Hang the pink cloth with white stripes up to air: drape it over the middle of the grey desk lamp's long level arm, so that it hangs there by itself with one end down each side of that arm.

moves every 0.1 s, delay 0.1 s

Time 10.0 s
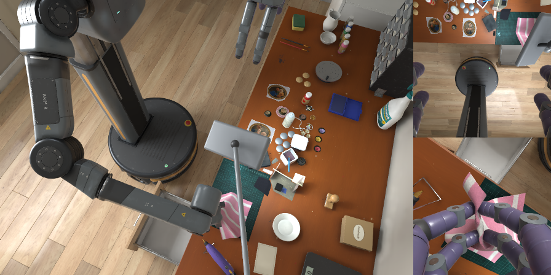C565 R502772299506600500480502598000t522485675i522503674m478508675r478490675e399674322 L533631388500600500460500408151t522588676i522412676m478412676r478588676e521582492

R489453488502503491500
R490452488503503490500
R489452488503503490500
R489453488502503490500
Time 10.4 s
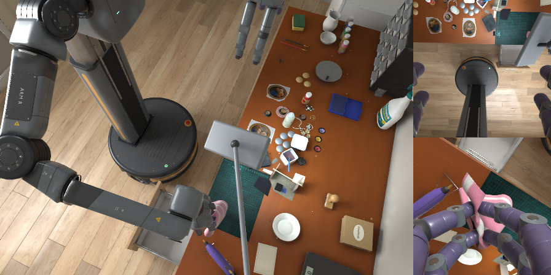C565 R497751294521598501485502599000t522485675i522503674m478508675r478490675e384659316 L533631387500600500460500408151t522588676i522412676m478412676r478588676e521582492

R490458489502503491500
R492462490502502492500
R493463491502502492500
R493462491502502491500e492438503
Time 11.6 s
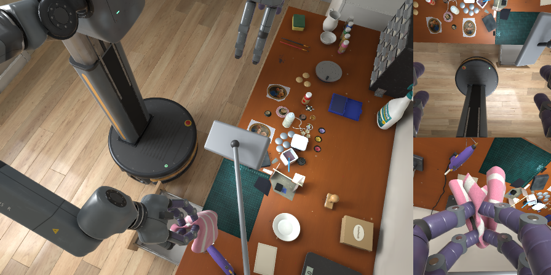C565 R486697281557582501498500600000t522485675i522503674m478508675r478490675e361601324 L533631388500600500460500408151t522588676i522412676m478412676r478588676e521582492

hold
hold
hold
R499499501
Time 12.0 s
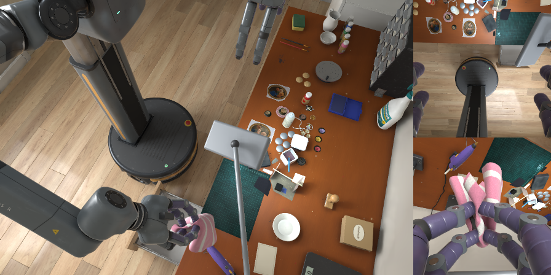C565 R487697280557582502498500600000t522485675i522503674m478508675r478490675e361602324 L534631387500600500460500408151t522588676i522412676m478412676r478588676e521582492

hold
hold
hold
hold
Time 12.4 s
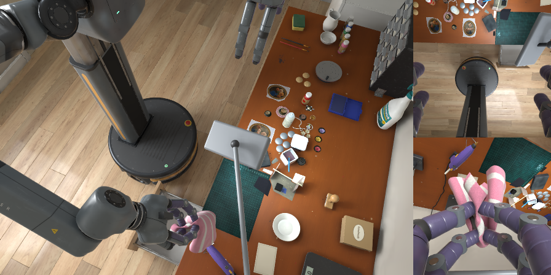C565 R486697280557582501497500600000t522485675i522503674m478508675r478490675e361602324 L533631388500600500460500408151t522588676i522412676m478412676r478588676e521582492

hold
hold
hold
R502479497500500499500
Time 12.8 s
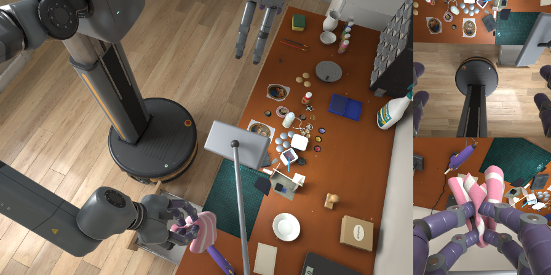C565 R486697280557582501497500600000t522485675i522503674m478508675r478490675e361602324 L533631388500600500460500408151t522588676i522412676m478412676r478588676e521582492

R504459494500500498500
R504449492500500498500
R503448493500500498500
R503448492501500498500
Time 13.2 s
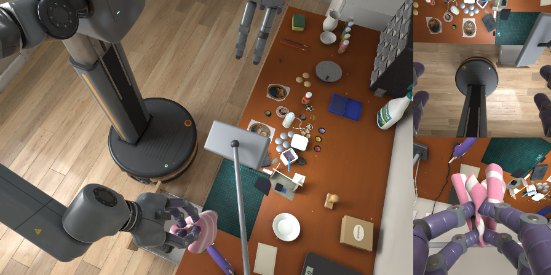C565 R488679277559581501498500600000t522485675i522503674m478508675r478490675e360598326 L533631387500600500460500408151t522588676i522412676m478412676r478588676e521582492

R504449492501500497500
R505449491500500497500
R506448491500500498500
R510449492500500498500
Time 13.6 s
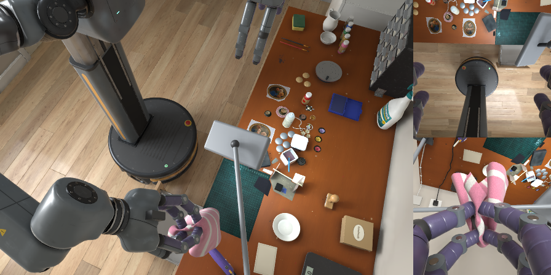C565 R490656274562579501498500600000t522485675i522503674m478508675r478490675e359594329 L533631387500600500460500408151t522588676i522412676m478412676r478588676e521582492

R515451493
R522458495e519500490
R527466495e524500488
R528476495500500501500e528494491
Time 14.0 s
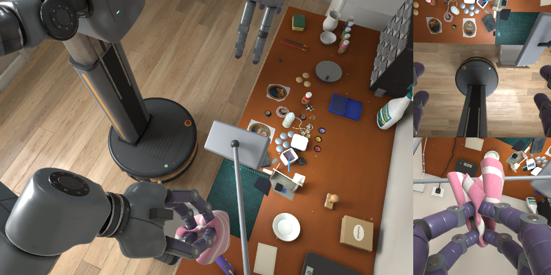C565 R498636271563578502498500600000t522485675i522503674m478508675r478490675e364592326 L533631388500600500460500408151t522588676i522412676m478412676r478588676e521582492

R529485498
R530491500500501501500
R531494501499501502500e534478502
R536501502499500503500e540475505
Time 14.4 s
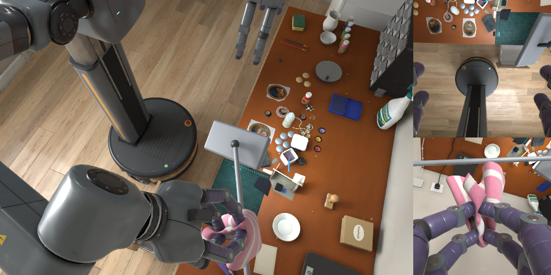C565 R511630269560580502498499600000t522485675i522503674m478508675r478490675e378587323 L533631387500600500460500408151t522588676i522412676m478412676r478588676e521582492

R541509502499500503500
R539523501499500504500
R532537500499501505500
R520546500499501505500
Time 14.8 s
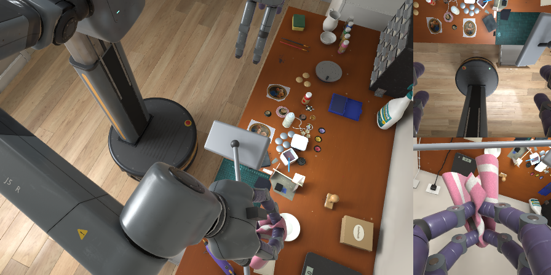C565 R527637270554584502497500600000t522485675i522503674m478508675r478490675e398580324 L534631388500600500460500408151t522588676i522412676m478412676r478588676e521582492

R508550499500501504500
R501550500499500504500
R498547500499500504500
R495541500
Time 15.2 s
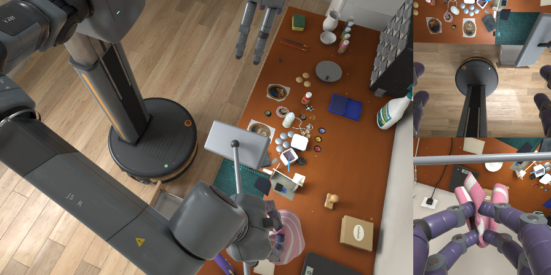C565 R531659270547588502497500600000t522485675i522503674m478508675r478490675e408583322 L533631387500600500460500408151t522588676i522412676m478412676r478588676e521582492

R489534500499500502500
R480523499500500501500
R470513499500501499500
R465506499500500498500
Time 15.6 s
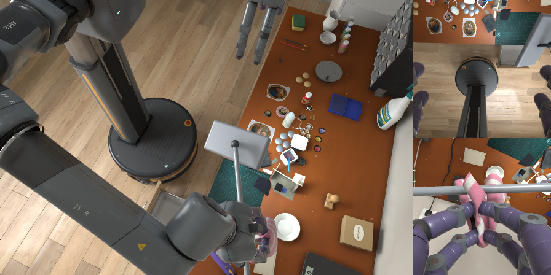C565 R525673270545589501498500600000t522485675i522503674m478508675r478490675e406587320 L534631387500600500460500408151t522588676i522412676m478412676r478588676e521582492

R464502499500500497500
R467508499500500495500
R473516500501500492500e460517498
R478523500501500489500e464519499
